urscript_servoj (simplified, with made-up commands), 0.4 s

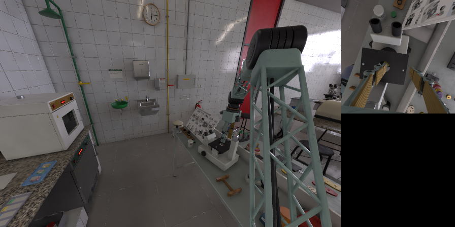R joints 39 36 91 0 53 125, 674 -512 184, 0 1 -100, 28 -96 0, 87. Torso joints 65. Base. Camera 68 180 713, 88 -30 -37, -32 -95 0
servoj([0.6740, 0.6336, 1.5832, 0.0068, 0.9268, 2.1832])
rq_move(129)
set_torso([0.065])
set_base([0.000, 0.000, 0.0000])

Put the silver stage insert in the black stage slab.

servoj([0.5993, 0.5941, 1.5379, -0.0347, 0.9409, 2.0659])
rq_move(155)
set_base([0.000, 0.000, 0.0001])
